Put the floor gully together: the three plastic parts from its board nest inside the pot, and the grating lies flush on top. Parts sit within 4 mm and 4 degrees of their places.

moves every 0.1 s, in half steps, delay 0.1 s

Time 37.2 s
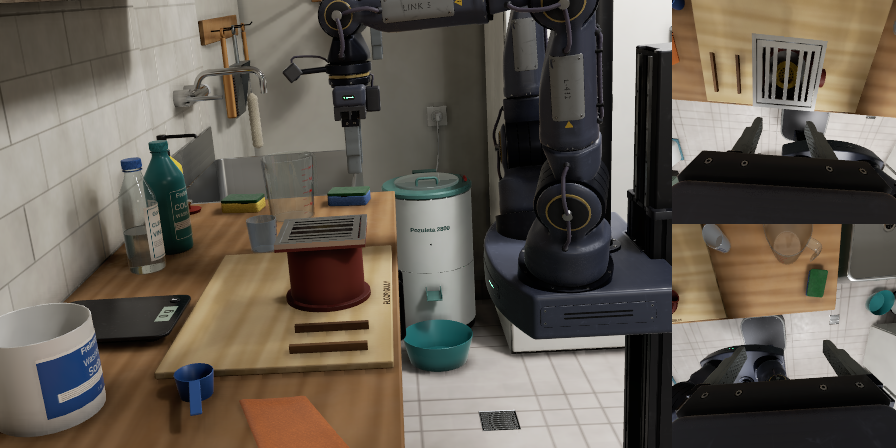C516 R518539674500600500507500600110e592505664 L502570550499600500507500600060e576510530

L527492500
L517494500
hold
hold
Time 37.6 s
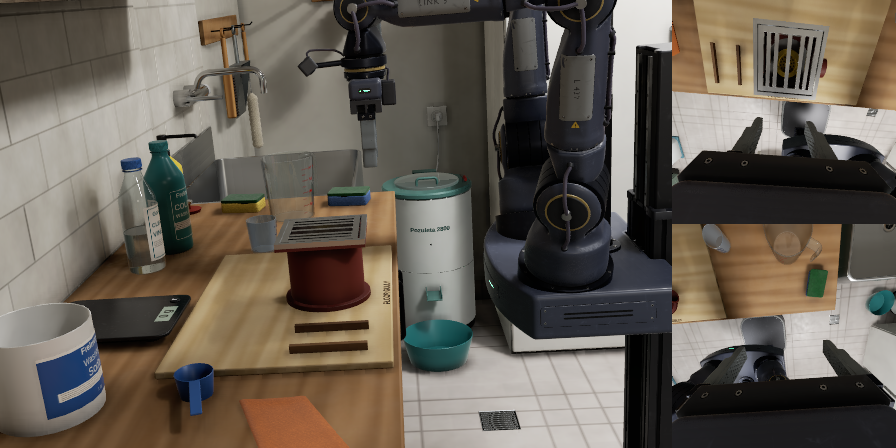C516 R518539674500600500507500600110e592505664 L507569549500600500507500600060e582510528

hold
hold
hold
hold
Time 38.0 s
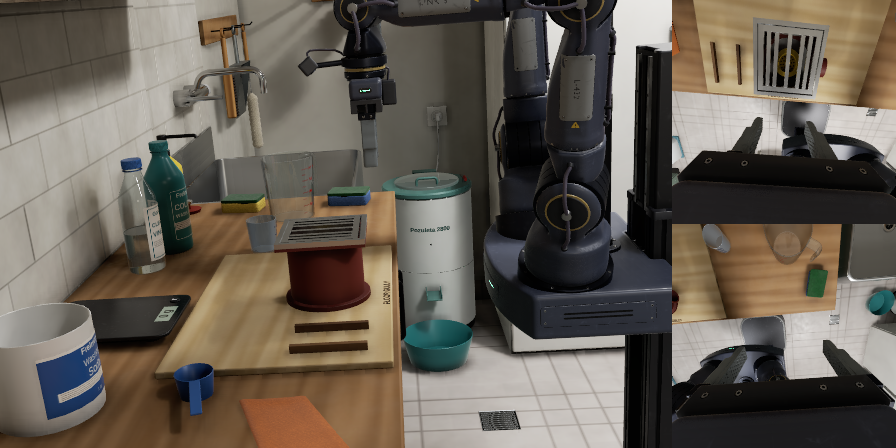C516 R518539674500600500507500600110e592505664 L507569549500600500507500600060e582510528

hold
hold
hold
hold
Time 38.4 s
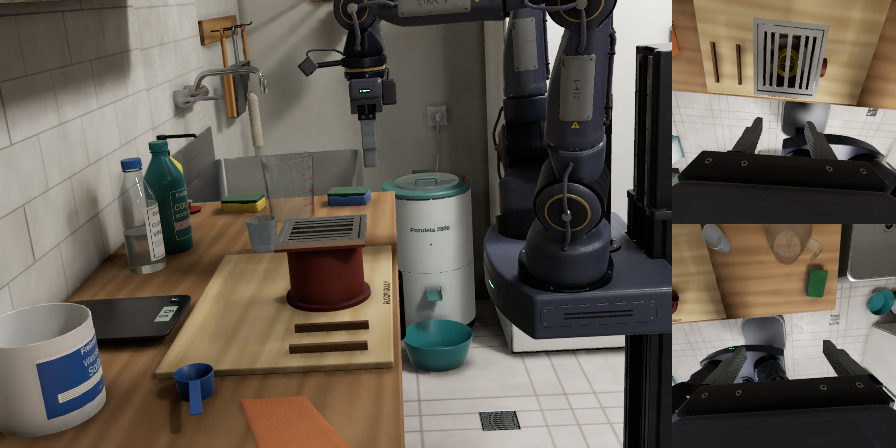C516 R518539674500600500507500600110e592505664 L507569549500600500507500600060e582510528

done
